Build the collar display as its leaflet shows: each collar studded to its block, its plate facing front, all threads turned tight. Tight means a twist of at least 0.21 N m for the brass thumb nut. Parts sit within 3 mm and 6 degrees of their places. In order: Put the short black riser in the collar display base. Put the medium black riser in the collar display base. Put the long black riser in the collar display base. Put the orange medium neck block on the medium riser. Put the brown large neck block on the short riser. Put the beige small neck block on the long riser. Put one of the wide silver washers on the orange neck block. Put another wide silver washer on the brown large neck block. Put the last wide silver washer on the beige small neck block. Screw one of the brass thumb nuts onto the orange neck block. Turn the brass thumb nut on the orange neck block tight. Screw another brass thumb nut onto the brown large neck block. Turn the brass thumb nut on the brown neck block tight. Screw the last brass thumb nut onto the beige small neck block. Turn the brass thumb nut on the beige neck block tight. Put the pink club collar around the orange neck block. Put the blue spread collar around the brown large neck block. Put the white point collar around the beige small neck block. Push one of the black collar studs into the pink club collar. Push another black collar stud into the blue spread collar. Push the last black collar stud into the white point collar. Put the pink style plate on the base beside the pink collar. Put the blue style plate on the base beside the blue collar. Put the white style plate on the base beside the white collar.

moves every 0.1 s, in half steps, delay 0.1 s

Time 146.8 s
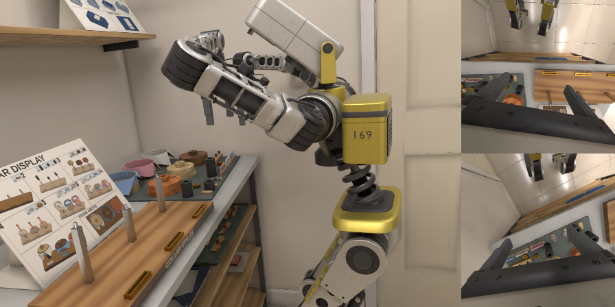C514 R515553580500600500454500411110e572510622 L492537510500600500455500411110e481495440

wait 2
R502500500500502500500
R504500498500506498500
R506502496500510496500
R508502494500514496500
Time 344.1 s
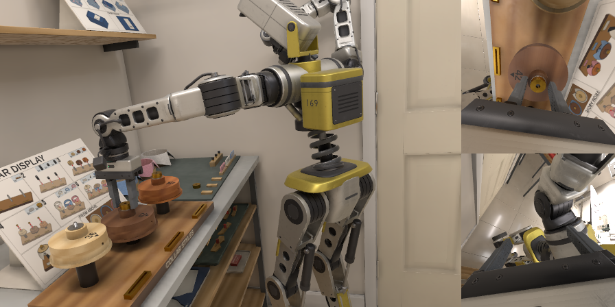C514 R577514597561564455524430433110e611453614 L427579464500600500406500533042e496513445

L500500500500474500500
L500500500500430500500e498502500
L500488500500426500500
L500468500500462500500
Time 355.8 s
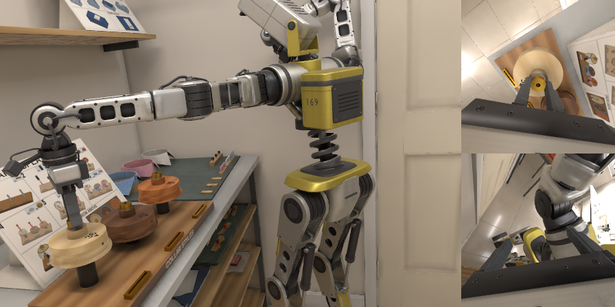C514 R578514597561564455524430433110e610452614 L415567421500600500444500583028e480514452

L498506498500500500510
hold
hold
hold
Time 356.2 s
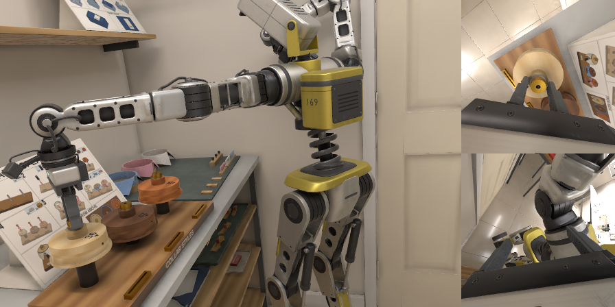C514 R577514597562564455524430433110e610452614 L415568421500600500444500583038e480515452

hold
hold
L498500498500492500500
L498500498500454500500
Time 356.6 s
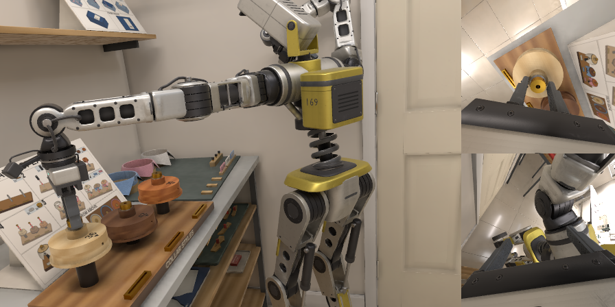C514 R577514597561564455524430433110e610452614 L415568421500600500444500583038e480515452

L500498500500414500500
L502498500500394500500
L502500500500390500500
L500500500500390500500
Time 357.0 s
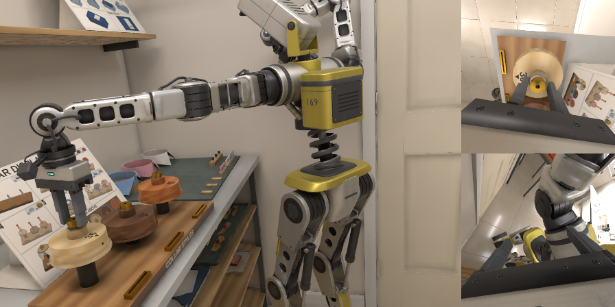C514 R577514597561564455524430433110e610452614 L415568421500600500405500532038e480515452

L498500500500390500500
L500500500500390500500
L500500500500390500500
L500500500502390500500e500490502
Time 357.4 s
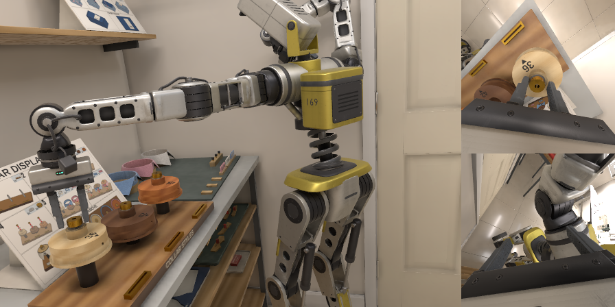C514 R577514597561564455524430433110e610452614 L415568421499600500413499451038e480515452

L500500500502390500500
L500500500500390498500
L500500500500390500500
L500500500500390500500
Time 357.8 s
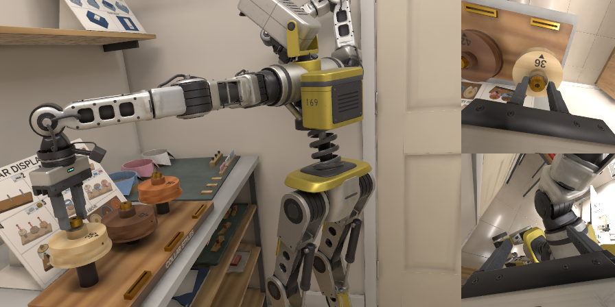C514 R577514597562564455524430433110e610452614 L414568421500600500478500402038e480513452

L500498500500390500500
L500498500502390500500
L500500500502390500500
L500500500500390500500
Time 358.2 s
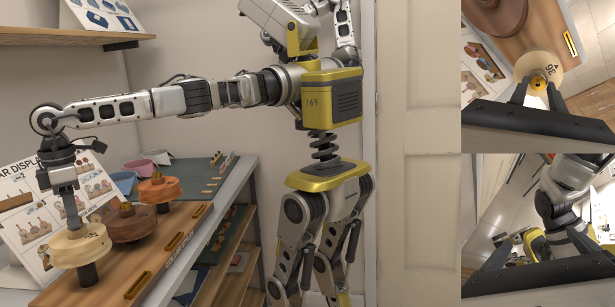C514 R577514597561564455524430433110e610452614 L415567420500600500558501418038e480513452

L500500500500390500500
L500500500500390500500
L500500500500390500500
L500500500502390500500
